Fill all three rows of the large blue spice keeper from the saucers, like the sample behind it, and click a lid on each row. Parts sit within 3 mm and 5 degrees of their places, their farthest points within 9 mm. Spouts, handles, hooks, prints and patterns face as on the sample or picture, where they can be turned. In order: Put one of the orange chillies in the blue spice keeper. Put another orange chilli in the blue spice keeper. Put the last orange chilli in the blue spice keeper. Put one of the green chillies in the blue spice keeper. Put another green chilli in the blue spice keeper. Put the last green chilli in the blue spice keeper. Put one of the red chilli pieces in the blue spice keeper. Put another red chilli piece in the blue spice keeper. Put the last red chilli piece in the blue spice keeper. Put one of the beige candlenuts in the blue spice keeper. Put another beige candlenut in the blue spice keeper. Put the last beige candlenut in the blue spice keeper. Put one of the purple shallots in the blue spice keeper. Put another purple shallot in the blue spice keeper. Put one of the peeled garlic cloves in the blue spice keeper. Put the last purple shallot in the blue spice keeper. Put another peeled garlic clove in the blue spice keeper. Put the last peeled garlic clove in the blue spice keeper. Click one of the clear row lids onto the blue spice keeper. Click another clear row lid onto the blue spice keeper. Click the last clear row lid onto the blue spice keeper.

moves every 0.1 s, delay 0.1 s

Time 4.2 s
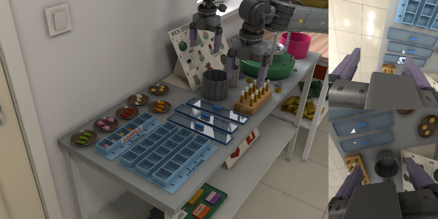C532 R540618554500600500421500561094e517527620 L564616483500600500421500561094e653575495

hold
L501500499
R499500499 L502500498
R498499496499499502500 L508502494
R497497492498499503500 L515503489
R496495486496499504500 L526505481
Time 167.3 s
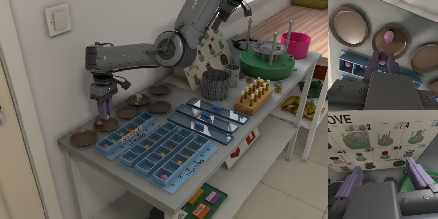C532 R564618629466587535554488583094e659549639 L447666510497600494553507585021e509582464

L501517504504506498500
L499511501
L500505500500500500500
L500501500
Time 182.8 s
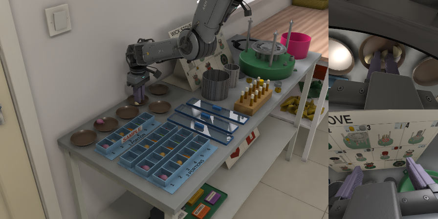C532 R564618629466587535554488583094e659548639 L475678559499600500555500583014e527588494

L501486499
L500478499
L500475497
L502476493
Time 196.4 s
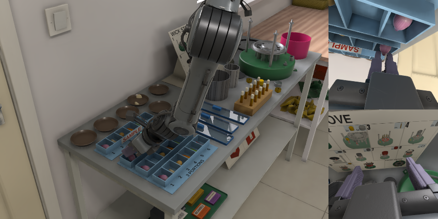C532 R564618629466587535554488583094e659549639 L471670463438570536450500413012e528554408

L500506500
L499504501
L497503502
L496503502
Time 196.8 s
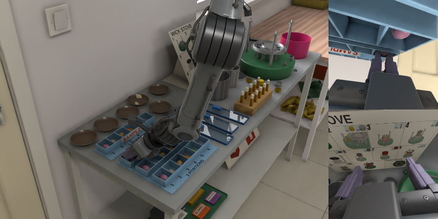C532 R564618629466587535554488583094e659549639 L470672463437569536450499413012e528556409

L497503502
L498502501
L499502501501500500503
hold
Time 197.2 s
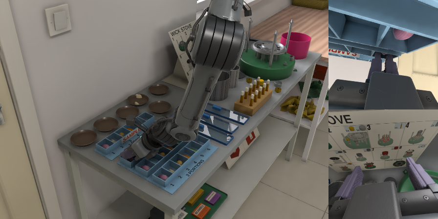C532 R564618629466587535554488583094e659549639 L469673463437569536450499413012e528556410

hold
hold
hold
hold
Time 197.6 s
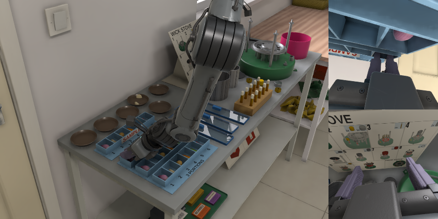C532 R564618629466587535554488583094e659549639 L469673464437568537450500413014e528557410

hold
L499500500
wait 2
L499495500
L499488500
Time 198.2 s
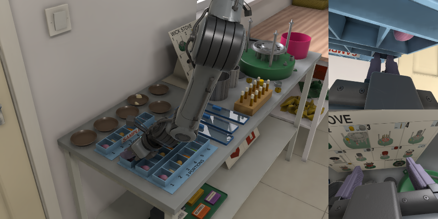C532 R564618629466587535554488583094e659549639 L469673464437569536450500413014e528557410

L499480500
L500477500
L500485501e488485495
L500495501e484493501
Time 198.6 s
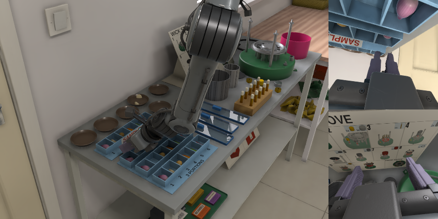C532 R564618629466587535554488584094e659549639 L469664464437569536450500413015e525550407

Le482496504
Le482496505
Le483497506
Le484497506
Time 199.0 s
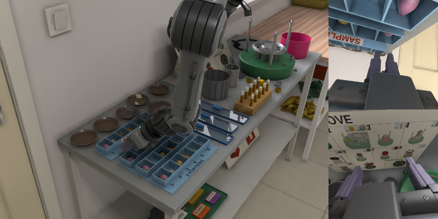C532 R564618629466587535554488583094e659549639 L469664464437569536450500413015e516547409

Le485498506
L500500500499500500506e486498506
L500498501499498499500e490498504
L499495504499495499500e495497501
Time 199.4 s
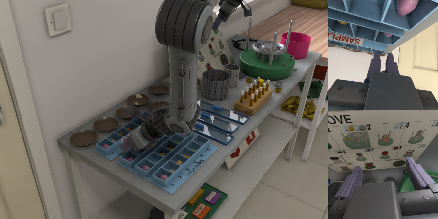C532 R564618629466587535554488583094e659549639 L469664464437569536451500413015e511547411

L499496511499488497500e499503502
L499499518498481495500e502510505
L499501526498473493500e505521511
L500502533498465491500
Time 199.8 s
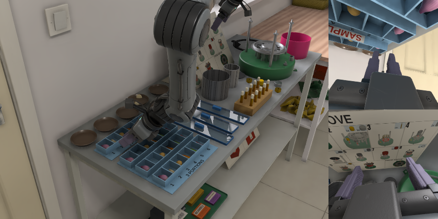C532 R564618629466587535554488583094e659549639 L468663471435574515478500403021e511550413

L501503542500457488500
L502502549502451486500
L503501551505448486500e531560552
L504501551507448487500e533557564
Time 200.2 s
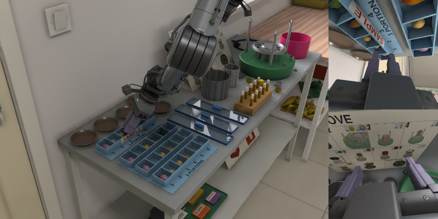C532 R564618629466587535554488583094e659549639 L469664491454586477547502412021e521573430

L505501552509448489500
L505501556511447491500
L506502561514446493500
L504502564515445496500
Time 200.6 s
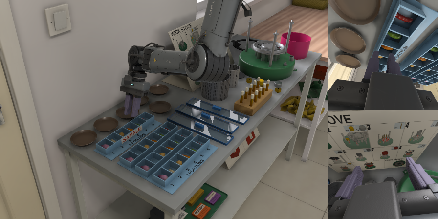C532 R564618629466587535554487583094e659549639 L471664512487594469593501464021e530588455

L503501562515447499500
L501500560514450502500
L500501552511456504500
L498500543509464505500
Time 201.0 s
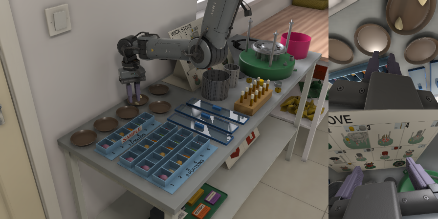C532 R564618629466587535554487583094e659549639 L472665542505599491588500547021e535590490

L498500532507472505500
L499500522504480504500
L499500513502488503500
L499500507501494502500
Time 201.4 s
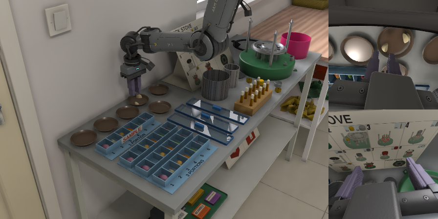C532 R564618629466587535554488583094e659549639 L471665553501600499568500573021e537589499

hold
L500500501
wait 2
L499501498497500503500
L497503496493500506500
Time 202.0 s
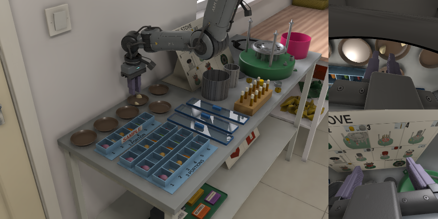C532 R564618629466587535554488583094e659549639 L471665553500600500567500575021e537589499

L495506494488500511500
L493510492484500514500
L493513491486500512500
L493513492491499509500
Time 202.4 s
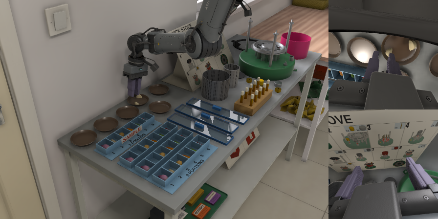C532 R564618629466587535554488583094e659549639 L469668550483596480564526572021e528587498

L495513494495499505500
L497512496
L498508498
L500505499
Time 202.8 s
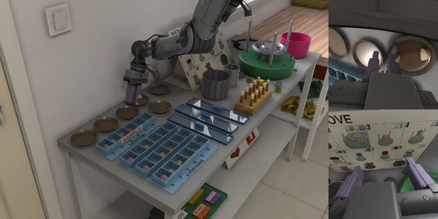C532 R564618629466587535554488583094e659549639 L467673548477594474562535571021e527586500

L502502501
L503500504
L505500506
L506500507
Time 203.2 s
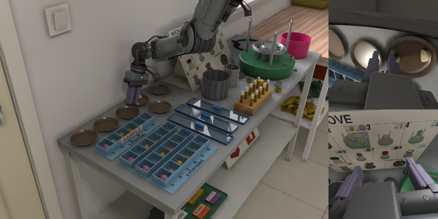C532 R564618629466587535554488583094e659549639 L467674548477594474562535571021e527586501

L506500506
L504499504
L502498502
L501496502501500499500
